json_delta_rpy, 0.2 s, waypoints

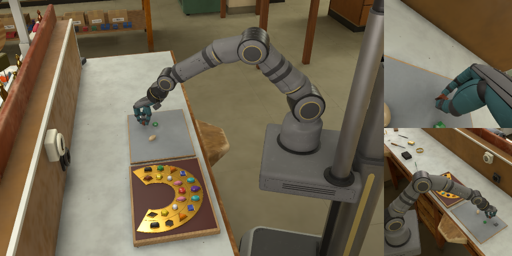R 619 14 26, 0 0 -100, 99 -15 0, 3, tips 13 28 105, 13 50 106, 6 37 55. Base. Camera 154 1106 808, 20 -79 -57, -97 -23 -3

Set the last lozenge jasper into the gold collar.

{"arm": {"position": {"x": -7.8, "y": 20.1, "z": 19.2}, "rotation": {"roll": 0.0, "pitch": 0.0, "yaw": 6.8}, "grip": 0.00, "thumb": {"thumb_x": 0.2, "thumb_y": 7.4, "thumb_z": -2.2}, "index": {"index_x": 1.0, "index_y": -6.9, "index_z": -2.1}, "middle": {"middle_x": -0.1, "middle_y": -0.1, "middle_z": -0.5}}, "base": {"forward": 0.1, "left": -0.1, "turn_left": 0.0}}
